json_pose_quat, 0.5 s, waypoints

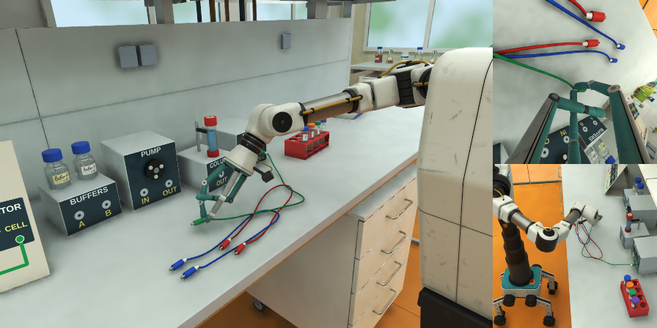R 568 36 30, 10 64 -77, 12 76 64, 33, tips 0 53 154, 7 1 196, -7 1 196. Camera -66 409 476, 72 -58 -38, -64 -77 -4
{"arm": {"position": [0.568, 0.036, 0.030], "rotation": [0.027, 0.073, 0.937, 0.342], "gripper": 0.033, "thumb": [0.000, 0.053, 0.154], "index": [0.007, 0.001, 0.196], "middle": [-0.007, 0.001, 0.196]}}

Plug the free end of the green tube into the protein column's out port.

{"arm": {"position": [0.583, -0.006, 0.076], "rotation": [0.100, 0.258, 0.900, 0.338], "gripper": 0.031, "thumb": [0.000, 0.054, 0.154], "index": [-0.006, -0.002, 0.191], "middle": [0.006, -0.002, 0.190]}}
